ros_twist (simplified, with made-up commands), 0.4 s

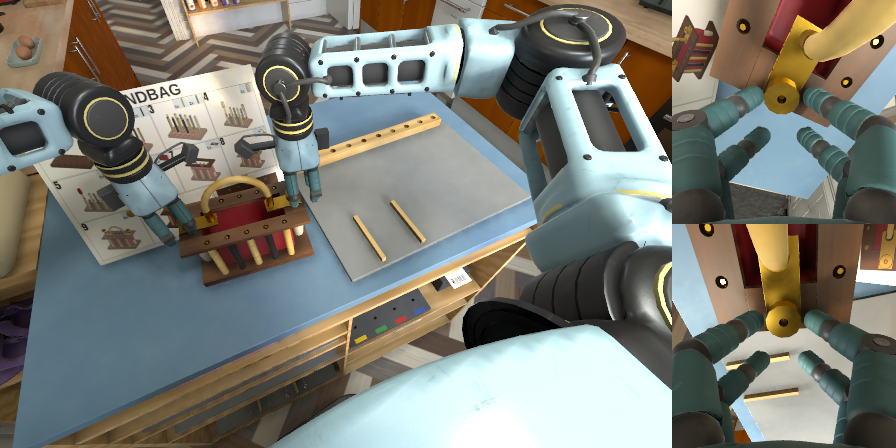R 474 -176 147, 0 0 -100, 96 -27 -1, 29, tips 19 -22 131, 19 23 131, -19 20 130, -19 -20 130. L 510 47 146, 0 0 -100, -97 -26 0, 29, tips 18 22 130, 19 -23 131, -19 -19 130, -19 19 130. Base. Head -31 54. Camera 118 -38 559, 51 -30 -81, -51 -86 0

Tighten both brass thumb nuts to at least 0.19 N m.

right_twist: {linear: {x: 0.031, y: 0.008, z: 0.000}, angular: {x: 0.00, y: 0.00, z: 1.76}}
right_gripper: {position: 0.030}
right_thumb: {thumb_x: 0.000, thumb_y: -0.003, thumb_z: -0.001}
right_index: {index_x: 0.000, index_y: 0.000, index_z: 0.000}
right_middle: {middle_x: 0.000, middle_y: 0.003, middle_z: 0.001}
right_ring: {ring_x: 0.000, ring_y: -0.003, ring_z: 0.001}
left_twist: {linear: {x: -0.020, y: -0.015, z: 0.000}, angular: {x: 0.00, y: 0.00, z: 1.30}}
left_gripper: {position: 0.030}
left_thumb: {thumb_x: 0.000, thumb_y: 0.002, thumb_z: 0.003}
left_index: {index_x: 0.000, index_y: 0.000, index_z: 0.000}
left_middle: {middle_x: 0.000, middle_y: -0.003, middle_z: 0.001}
left_ring: {ring_x: 0.000, ring_y: 0.003, ring_z: 0.000}
cmd_vel: {linear: {x: 0.000, y: 0.000}, angular: {z: 0.000}}
head: {pan: 0.00, tilt: 0.00}
